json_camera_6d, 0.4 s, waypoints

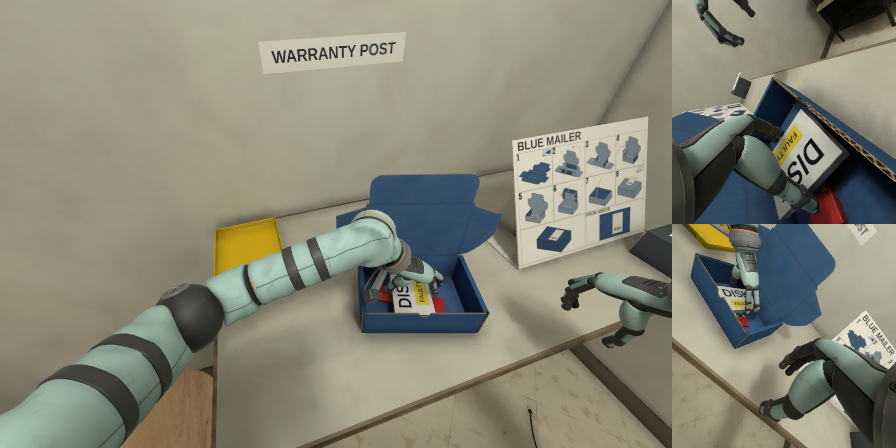R 372 142 405, 3 77 64, -25 -61 75, 48, tips 12 9 105, 18 70 105, 3 70 105. L 156 136 572, 3 59 81, -100 1 3, 81, tips 13 10 103, 18 -88 105, 3 -89 105. Base. Head 8 30. Camera 520, -2 -77 -64
{"right": {"position": [0.372, 0.142, 0.405], "rotation": [-0.968, 0.180, -0.177, -0.251, -0.613, 0.749], "gripper": 0.048, "thumb": [0.012, 0.009, 0.105], "index": [0.018, 0.070, 0.105], "middle": [0.003, 0.070, 0.105]}, "left": {"position": [0.156, 0.136, 0.572], "rotation": [-0.007, 0.807, -0.591, -1.000, 0.009, 0.025], "gripper": 0.081, "thumb": [0.013, 0.010, 0.103], "index": [0.018, -0.088, 0.105], "middle": [0.003, -0.089, 0.105]}, "base": [0.000, 0.000, 0.000], "head": [0.137, 0.524]}

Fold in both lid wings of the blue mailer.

{"right": {"position": [0.372, 0.142, 0.405], "rotation": [-0.968, 0.180, -0.177, -0.251, -0.613, 0.749], "gripper": 0.048, "thumb": [0.012, 0.009, 0.105], "index": [0.017, 0.069, 0.105], "middle": [0.003, 0.070, 0.105]}, "left": {"position": [0.156, 0.133, 0.569], "rotation": [-0.004, 0.805, -0.593, -1.000, 0.012, 0.022], "gripper": 0.081, "thumb": [0.013, 0.011, 0.103], "index": [0.018, -0.089, 0.104], "middle": [0.003, -0.090, 0.105]}, "base": [0.000, 0.000, 0.000], "head": [0.135, 0.524]}
